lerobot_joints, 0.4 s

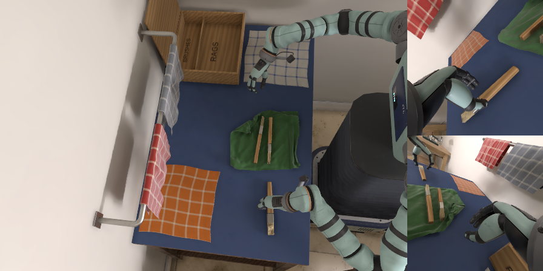R joints 33 42 -19 99 93 -72 12, 513 -161 90, -7 34 -94, 75 64 17, 18, tips 13 24 105, 18 55 105, 4 55 105. L joints 15 50 -21 125 51 -94 77, 438 273 45, 0 0 -100, -100 -8 0, 35, tips 13 -16 105, 17 -63 105, 3 -63 105. Torso joints 237. Base. Camera 519 560 1364, 13 -37 -92, -99 -12 -9
{"right_j1.pos": 32.6, "right_j2.pos": 42.4, "right_j3.pos": -19.5, "right_j4.pos": 99.2, "right_j5.pos": 93.4, "right_j6.pos": -72.0, "right_j7.pos": 12.4, "right_grip.pos": 23, "right_thumb_x.pos": 12.7, "right_thumb_y.pos": 23.8, "right_thumb_z.pos": 104.7, "right_index_x.pos": 17.8, "right_index_y.pos": 54.6, "right_index_z.pos": 105.2, "right_middle_x.pos": 3.7, "right_middle_y.pos": 54.7, "right_middle_z.pos": 105.1, "left_j1.pos": 14.8, "left_j2.pos": 49.9, "left_j3.pos": -20.7, "left_j4.pos": 125.1, "left_j5.pos": 51.4, "left_j6.pos": -94.2, "left_j7.pos": 76.8, "left_grip.pos": 44, "left_thumb_x.pos": 12.9, "left_thumb_y.pos": -15.7, "left_thumb_z.pos": 104.7, "left_index_x.pos": 17.4, "left_index_y.pos": -63.3, "left_index_z.pos": 105.0, "left_middle_x.pos": 3.2, "left_middle_y.pos": -63.4, "left_middle_z.pos": 105.3, "t1.pos": 236.6, "forward.pos": 0.0, "left.pos": 0.0, "turn_left.pos": 0.0}

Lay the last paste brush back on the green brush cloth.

{"right_j1.pos": 32.6, "right_j2.pos": 42.4, "right_j3.pos": -19.5, "right_j4.pos": 99.2, "right_j5.pos": 93.4, "right_j6.pos": -72.1, "right_j7.pos": 12.4, "right_grip.pos": 23, "right_thumb_x.pos": 12.7, "right_thumb_y.pos": 23.9, "right_thumb_z.pos": 104.7, "right_index_x.pos": 17.3, "right_index_y.pos": 54.5, "right_index_z.pos": 105.6, "right_middle_x.pos": 3.7, "right_middle_y.pos": 54.7, "right_middle_z.pos": 105.2, "left_j1.pos": 14.0, "left_j2.pos": 50.6, "left_j3.pos": -20.0, "left_j4.pos": 124.7, "left_j5.pos": 51.4, "left_j6.pos": -92.9, "left_j7.pos": 75.9, "left_grip.pos": 44, "left_thumb_x.pos": 13.1, "left_thumb_y.pos": -15.4, "left_thumb_z.pos": 104.8, "left_index_x.pos": 17.4, "left_index_y.pos": -63.3, "left_index_z.pos": 105.0, "left_middle_x.pos": 3.2, "left_middle_y.pos": -63.5, "left_middle_z.pos": 105.3, "t1.pos": 236.6, "forward.pos": 0.0, "left.pos": 0.1, "turn_left.pos": 0.0}
